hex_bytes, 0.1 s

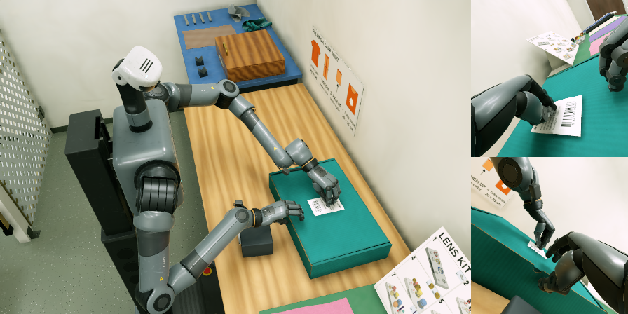R 132 1119 855, 64 75 15, 73 -66 16, 45, tips 17 16 123, 26 77 124, 6 78 125, -15 78 121. L 270 1115 911, 23 92 -31, -65 38 66, 0, tips 15 -48 121, 24 -52 125, 6 -52 124, -13 -51 121. Base. Camera 1214, -4 69 72, 100 6 0

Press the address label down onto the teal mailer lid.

800800800800800800866800800800800800800800800800800800800830829800800800800FFF800800800800800800800800800800800800800800800
